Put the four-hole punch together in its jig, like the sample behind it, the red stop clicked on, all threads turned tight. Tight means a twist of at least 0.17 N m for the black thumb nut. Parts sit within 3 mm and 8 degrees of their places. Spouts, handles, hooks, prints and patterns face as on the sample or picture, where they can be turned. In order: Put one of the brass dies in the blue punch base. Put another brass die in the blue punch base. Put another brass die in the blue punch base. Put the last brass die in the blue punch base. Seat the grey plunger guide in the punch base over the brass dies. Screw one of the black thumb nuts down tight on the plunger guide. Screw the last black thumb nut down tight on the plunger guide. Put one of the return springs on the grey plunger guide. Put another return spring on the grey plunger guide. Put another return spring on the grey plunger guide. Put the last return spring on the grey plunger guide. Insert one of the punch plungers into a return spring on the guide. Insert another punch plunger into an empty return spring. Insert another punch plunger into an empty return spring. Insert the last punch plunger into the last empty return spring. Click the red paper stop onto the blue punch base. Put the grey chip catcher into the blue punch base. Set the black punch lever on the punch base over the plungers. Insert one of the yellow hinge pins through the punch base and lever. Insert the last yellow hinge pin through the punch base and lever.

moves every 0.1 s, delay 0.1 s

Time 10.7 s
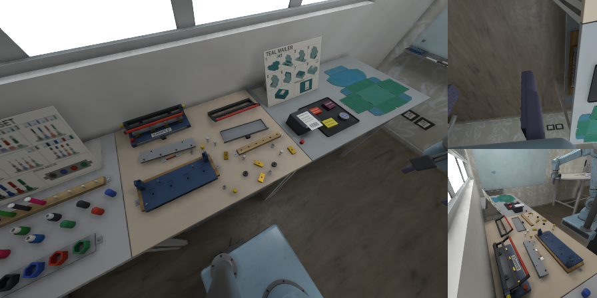C557 R608583289500600500453500588072e560516226 E562557

hold
B500500502
B500500507
B500500513
B500500520
B500500527
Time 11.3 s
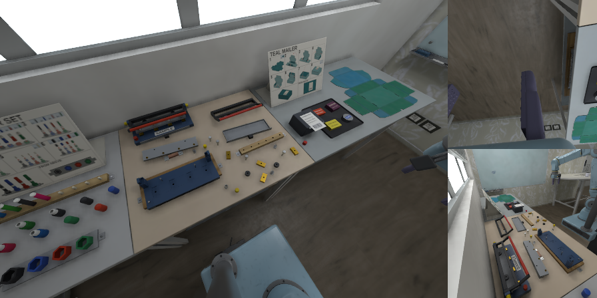C557 R608583289500600500453500588072e560516226 E562557

B500500534
B500500540
B500500545
B500500551
B500500556
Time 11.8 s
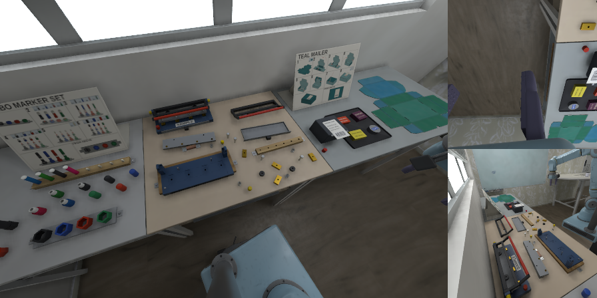C557 R608583289500600500453500588072e560516226 E562557

B500500561
B500500566
B500500569
B500500573
B500500576
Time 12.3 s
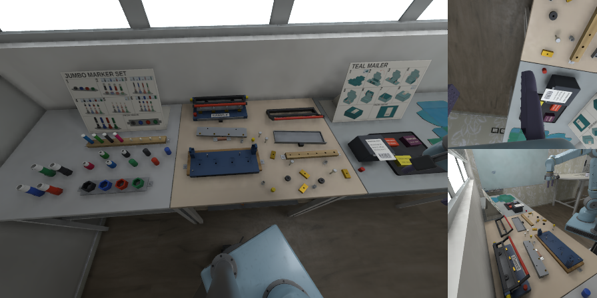C557 R608583289500600500453500588072e561516225 E562557

B500500579
B500500581
B500500581
B500500582
B500500583
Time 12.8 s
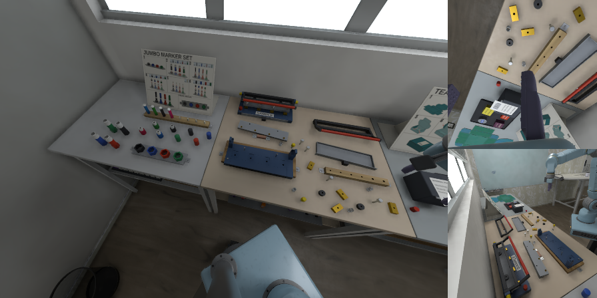C557 R608583289500600500453500588072e560516226 E562557

B500500582
B500500582
B500500581
B500500579
B500500576
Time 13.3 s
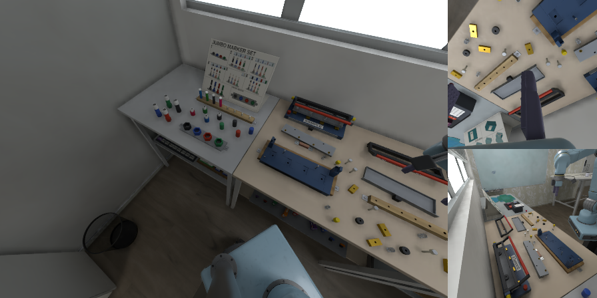C557 R608583289500600500453500588072e561516225 E562557

B500500573
B500500569
B500500564
B500500561
B500500556
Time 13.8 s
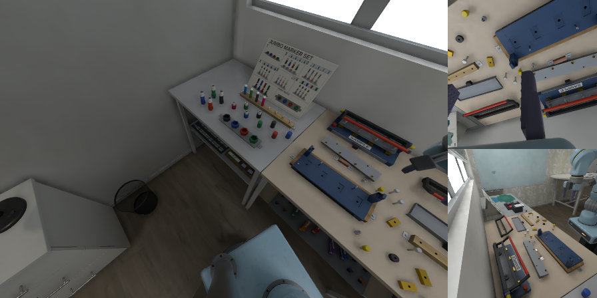C557 R608583289500600500453500588072e560516226 E562557

B500500551
B500500546
B500500539
B500500533
B500500526
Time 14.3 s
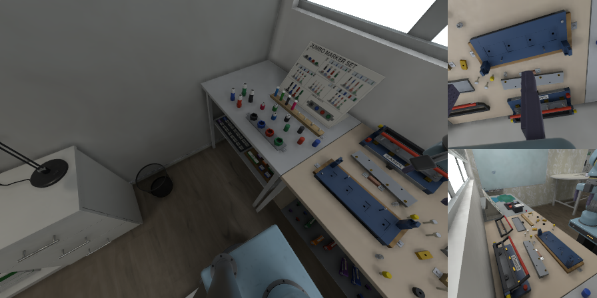C557 R608583289500600500453500588072e560516226 E562557

B500500520
B500500514
B500500507
hold
hold
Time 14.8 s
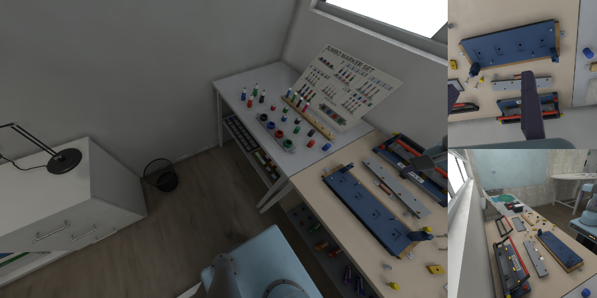C557 R608583289500600500453500588072e560516226 E562557

E498500
E484498
E459495
E429490
E399486
E373483
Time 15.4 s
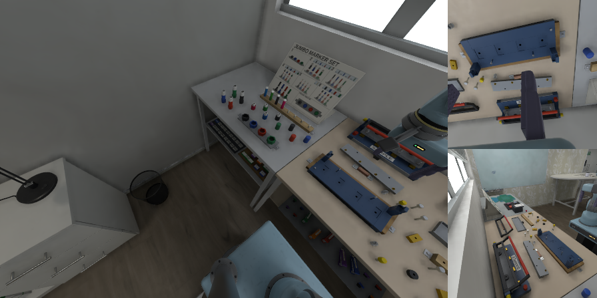C555 R595584310500600500437500577072e561516238 E551556

E355481
E345479
E344479
E352480
E369483
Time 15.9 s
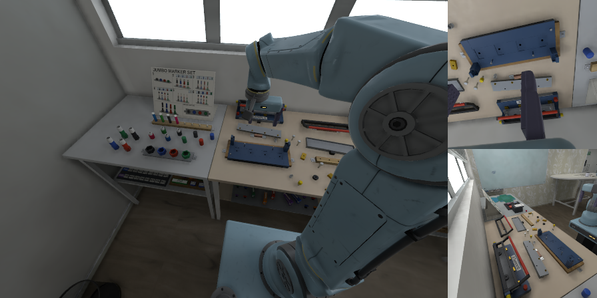C549 R512585355500600500400500508072e539518280 E505550

E392486
E423490
E456494
hold
hold
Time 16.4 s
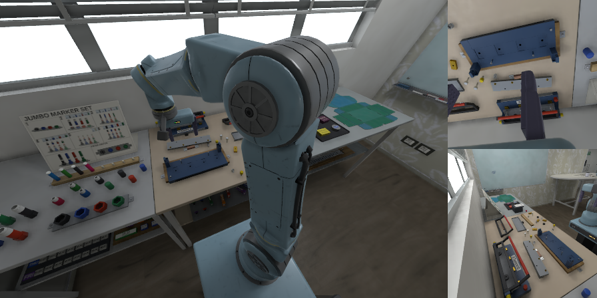C546 R453586347500600500408500461072e512519293 E477546

hold
hold
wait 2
R509504504500500500464
R519508509
R533514515
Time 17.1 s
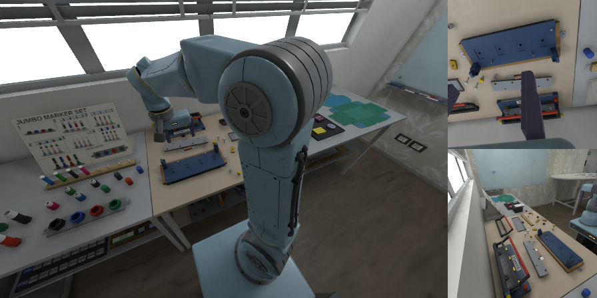C545 R455588347500600500408500460069e513519293 E477546

R542519520
R549521523
R551522523
R551522523
R552522524500501500500
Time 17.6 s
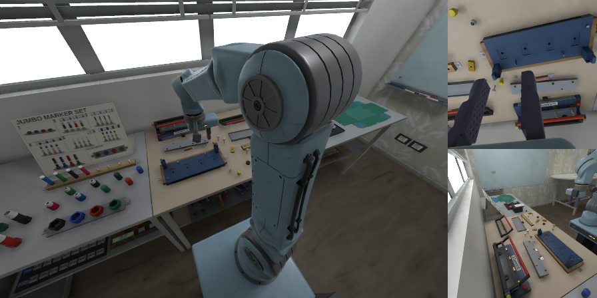C545 R476597358500600500408500460036e517518294 E477546

R552522524
R552522524
R551522524
R552523524501501499500
R552523524
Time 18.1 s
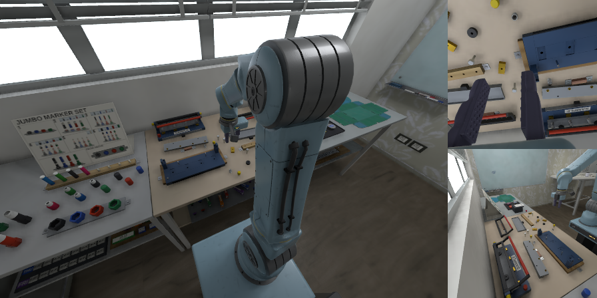C545 R505610371499600499408499460036e520519302 E477546

R551522523
R551522524
R551522524
R552522523
R551522523
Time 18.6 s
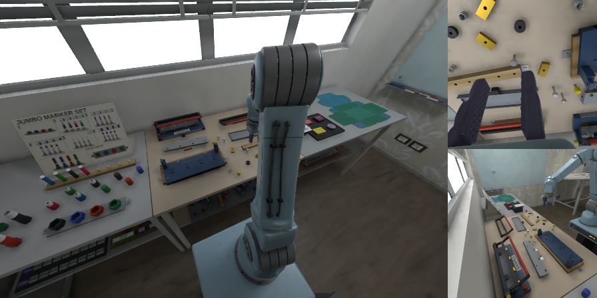C545 R533622384500600500408500461036e523525319 E477546

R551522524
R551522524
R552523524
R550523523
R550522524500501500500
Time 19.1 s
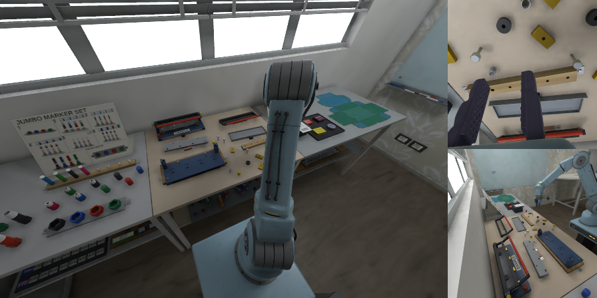C545 R565636399500600500408500461036e539539341 E477546

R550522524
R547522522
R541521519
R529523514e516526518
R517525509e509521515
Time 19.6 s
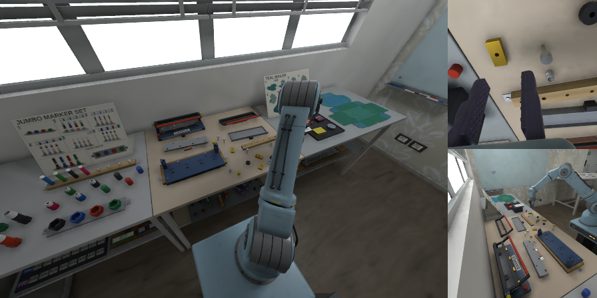C545 R590648411499600500408499462036e553555354 E477546

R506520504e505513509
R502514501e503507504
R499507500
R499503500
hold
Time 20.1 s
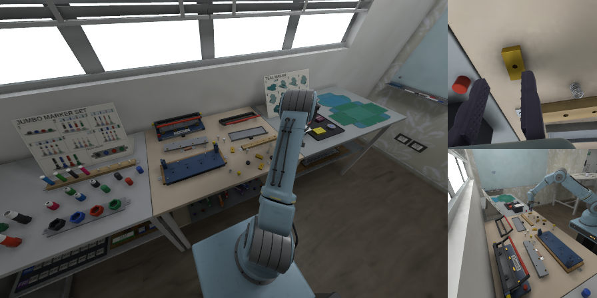C545 R593657412500600500408500462036e555559357 E477546

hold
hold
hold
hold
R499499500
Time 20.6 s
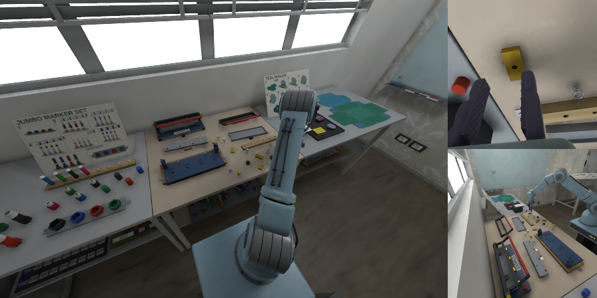C545 R593657412500600500408500462036e555560357 E477546

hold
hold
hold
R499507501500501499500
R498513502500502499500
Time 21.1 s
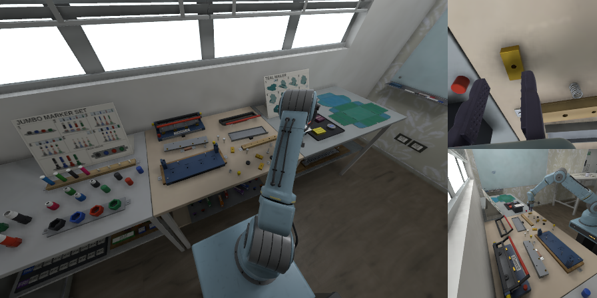C545 R592658412500600500407500463036e555560358 E477546

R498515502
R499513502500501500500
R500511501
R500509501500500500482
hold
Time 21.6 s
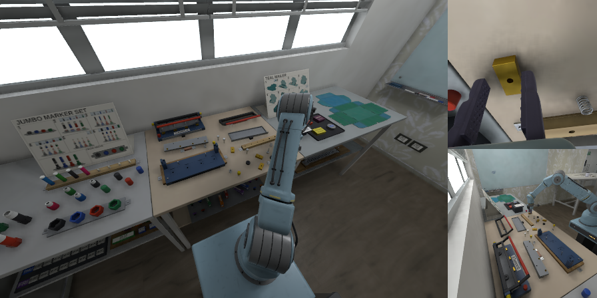C545 R592664413500600500407500464036e555563360 E477546

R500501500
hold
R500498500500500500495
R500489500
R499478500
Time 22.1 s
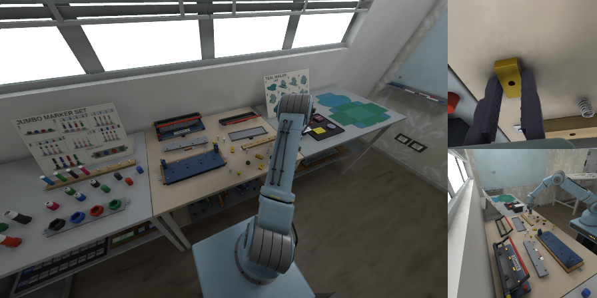C545 R592664413500600500407500464021e555564360 E477546

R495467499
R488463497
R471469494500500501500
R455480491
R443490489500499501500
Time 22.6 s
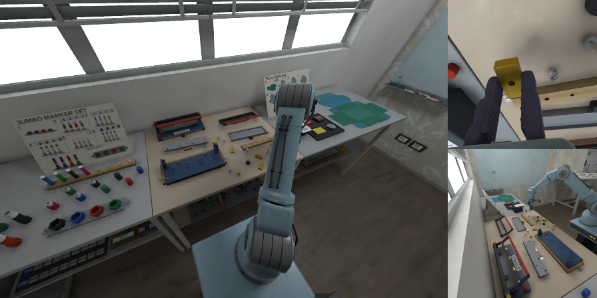C545 R580647411500600500407500464021e546551352 E477546

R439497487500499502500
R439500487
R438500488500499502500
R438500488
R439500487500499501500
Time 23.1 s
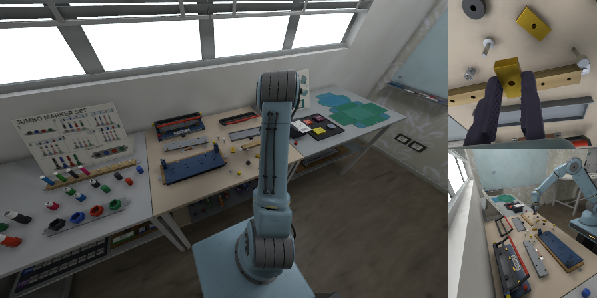C545 R549647404497600500407497463021e532543346 E477546

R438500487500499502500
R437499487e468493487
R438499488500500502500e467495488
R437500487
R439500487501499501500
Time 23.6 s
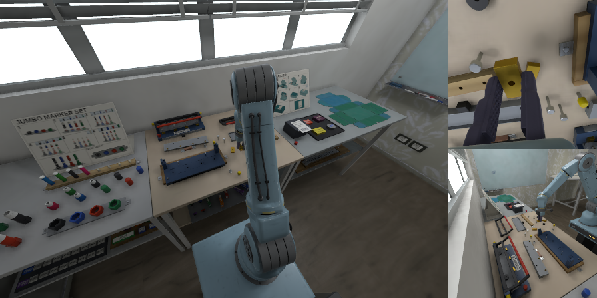C545 R514646397494600501408495462021e515538340 E477546

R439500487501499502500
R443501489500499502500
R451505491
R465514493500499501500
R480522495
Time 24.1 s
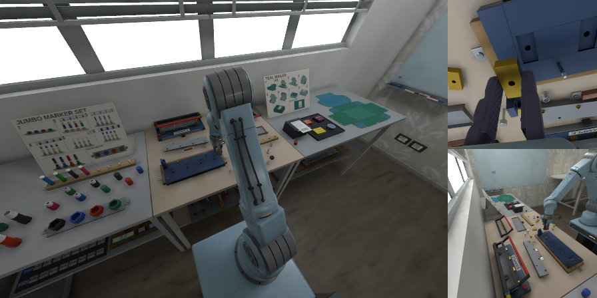C545 R484648390492600501408493460021e500538335 E477546

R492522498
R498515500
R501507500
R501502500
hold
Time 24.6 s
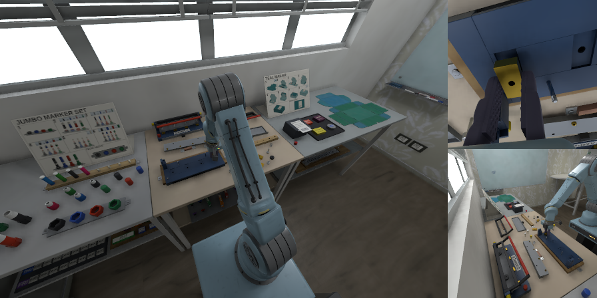C545 R481657389492600501409493460021e496543339 E477546

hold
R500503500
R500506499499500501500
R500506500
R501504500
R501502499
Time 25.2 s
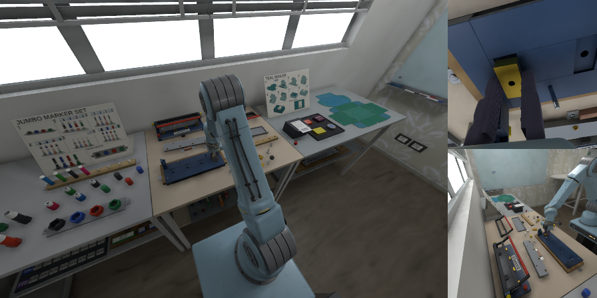C545 R481659389491600500409492460021e497544340 E477546

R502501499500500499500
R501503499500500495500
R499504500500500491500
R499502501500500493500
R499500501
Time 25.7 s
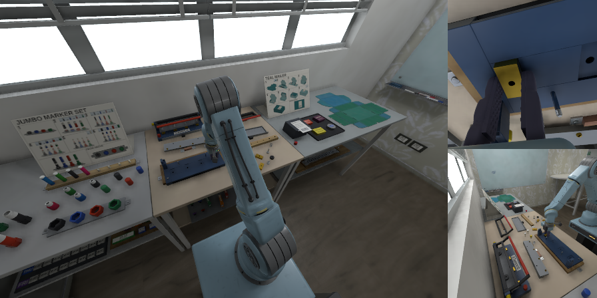C545 R481660389498600500408498460021e492545339 E477546

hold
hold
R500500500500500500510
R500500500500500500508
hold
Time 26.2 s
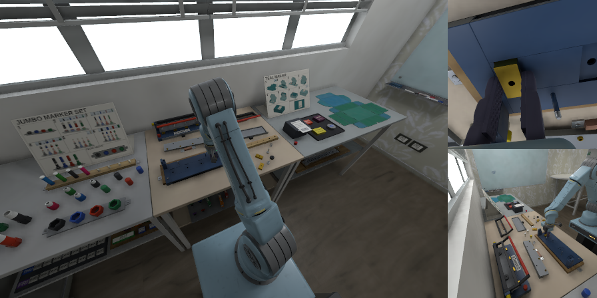C545 R481660389500600500408500460022e490546339 E477546

hold
R500499500
R499492499
R500483499500499500507
R509476500500497500500
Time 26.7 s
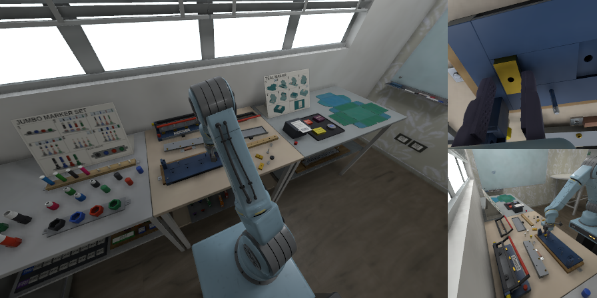C545 R481658389500600500408500460029e491545338 E477546

R521475502499495500500
R538483503500490500500
R551494504500486500500
R558499505500485500500
R558500504500484500500
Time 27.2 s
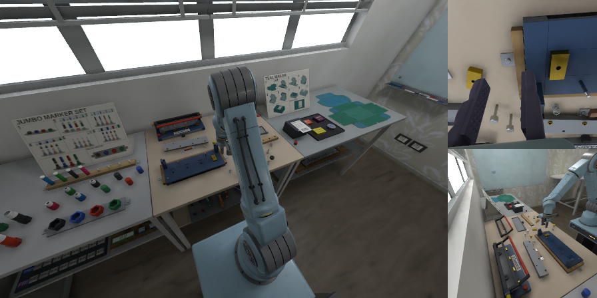C545 R500649391500600500417500444036e502538336 E477546

R558500504500484500500
R558500504500484500500
R558500504500485499500e532500505
R556500504500485499500e531502505
R549504504500486500500e530504506
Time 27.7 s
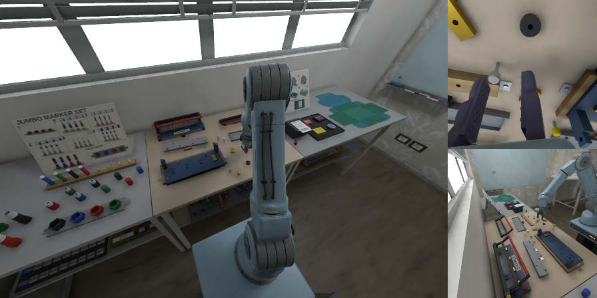C545 R532649393500600500437500422036e523537340 E477546

R541509503500489500500
R526517502500493500500
R514523501500496500500
R505520501
R501514500
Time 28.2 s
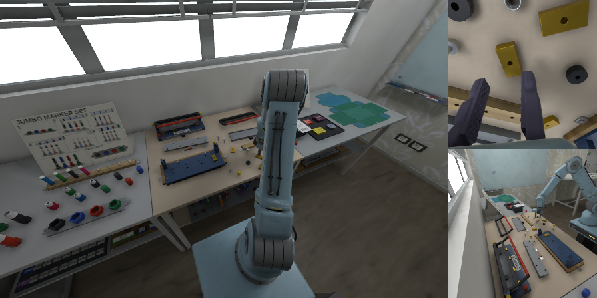C545 R547657394500600500450500413036e535542345 E477546

R500507500
hold
hold
hold
R500505500
R500510501
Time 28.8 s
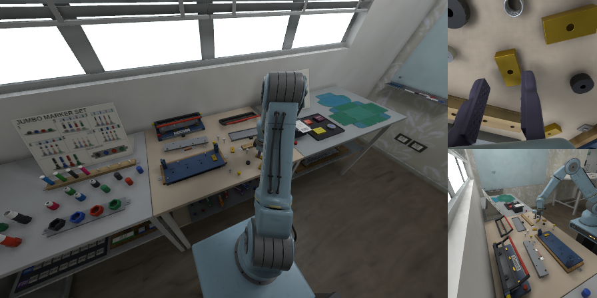C545 R548660394500600500450500413036e536544347 E477546

R500512501
R500509501501500500482
R500505500
hold
hold
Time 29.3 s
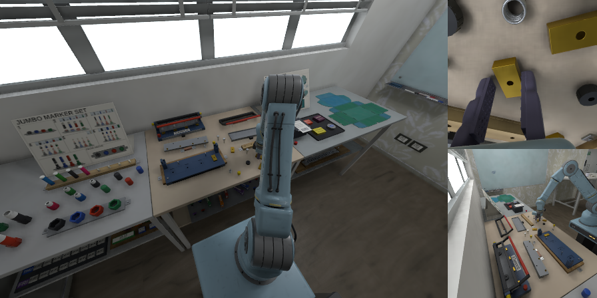C545 R548665395500600501450501413024e537546350 E477546

R500498500500500500495
R500489500
R499477500
R494467499500501500500
R486464498499503500500
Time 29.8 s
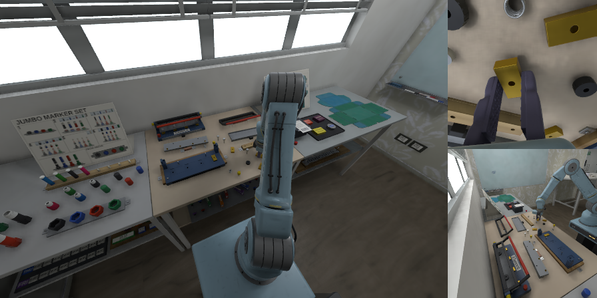C545 R547660395500600501450501413021e536543347 E477546

R469471496499507501500
R453481493500510502500
R442491491500512502500
R438497491499514502500
R437500491499514502500
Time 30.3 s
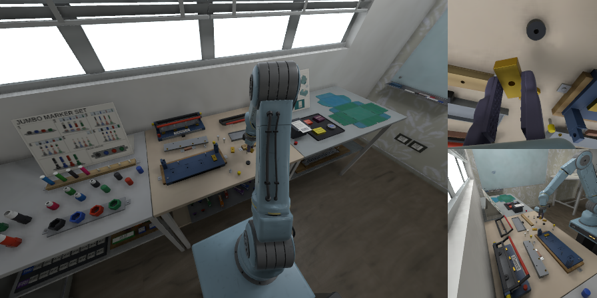C545 R528647392498600501438499422021e524535337 E477546

R437500490499513502500
R437500490499513502500
R436500491500514502500
R437500491500514502500e464504490
R438500491500513502500e464506490
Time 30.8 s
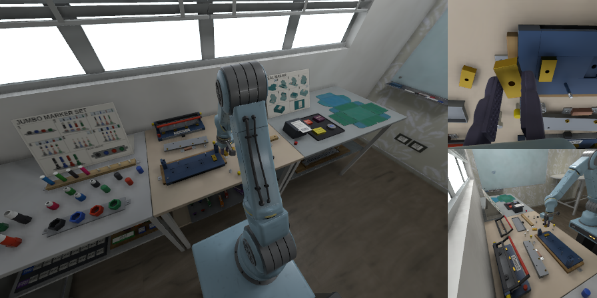C545 R493647386495600500419496441021e506535333 E477546

R444503492499512502500e468507492
R453507493499510502500
R467516495500507502500
R481523497500504501500
R493522499
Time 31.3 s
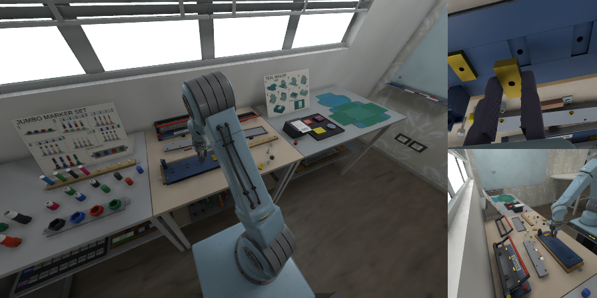C545 R465650382492600500409493459021e489540330 E477546

R498515500
R501507500
hold
R500500500
hold
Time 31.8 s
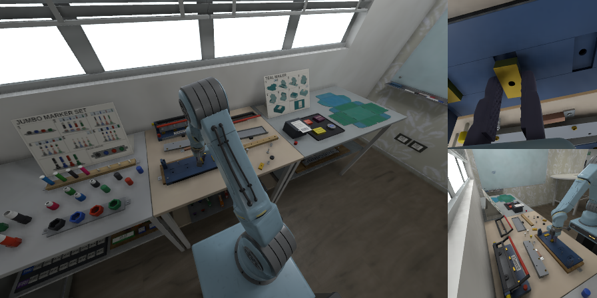C545 R463658382491600500409492460021e486544333 E477546

hold
R500501500
R501502500
R501503500
R501503499
R502502499500501500500
R502502499
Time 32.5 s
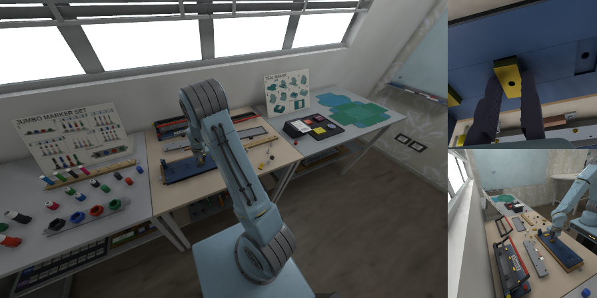C545 R463659381491600500409492460021e486544334 E477546

R501502500500500495500
R499503500500500491500
R498502500500500493500
hold
R500500500
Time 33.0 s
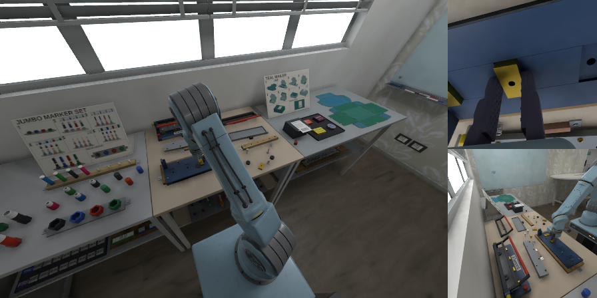C545 R463660381500600500408500461021e480546332 E477546

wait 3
R500500500
hold
hold
R500501500500500500510
R500501500500500500508
hold
hold
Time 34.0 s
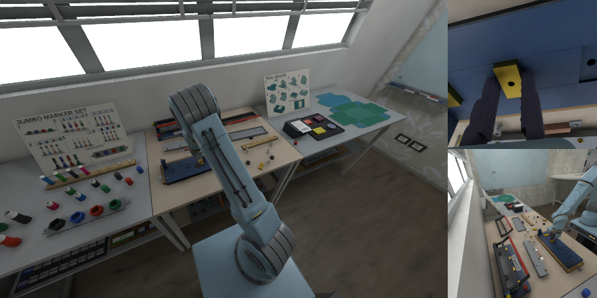C545 R463660381500600500408500461028e480547332 E477546

R500495499
R499486499
R504478499500501500507
R514473500500504500500
R530477500500509500500
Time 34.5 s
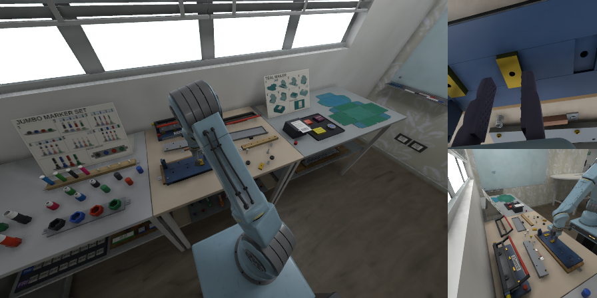C545 R464655381500600500408500461030e482543330 E477546

R547488500500515500500
R558497500499518500500
R560500500500519500500
R561500499500519500500
R561500499500519500500
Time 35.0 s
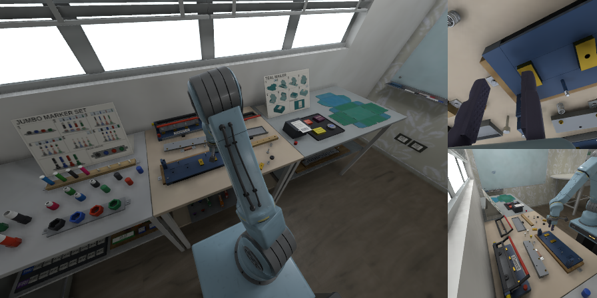C545 R489649381500600500401500488036e495536328 E477546

R561500500500519500500
R561500500500519499500
R560500499500518499500
R560500499500518500500e522501510
R555502500500517500500
